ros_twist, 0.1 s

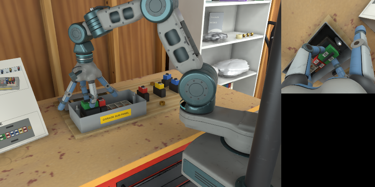R 547 292 95, 0 0 -100, 100 -8 0, 34, tips 0 -26 157, 108 0 151, 0 27 157, -108 0 151. Base. Camera -246 622 476, 75 -54 -39, -59 -81 -1

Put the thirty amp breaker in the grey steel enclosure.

twist: {linear: {x: 0.002, y: 0.000, z: -0.034}, angular: {x: 0.00, y: 0.00, z: 0.00}}
gripper: {position: 0.019}
thumb: {thumb_x: 0.000, thumb_y: 0.000, thumb_z: 0.000}
index: {index_x: 0.000, index_y: 0.000, index_z: 0.000}
middle: {middle_x: 0.000, middle_y: 0.000, middle_z: 0.000}
ring: {ring_x: 0.000, ring_y: 0.000, ring_z: 0.000}
cmd_vel: {linear: {x: 0.000, y: 0.000}, angular: {z: 0.00}}
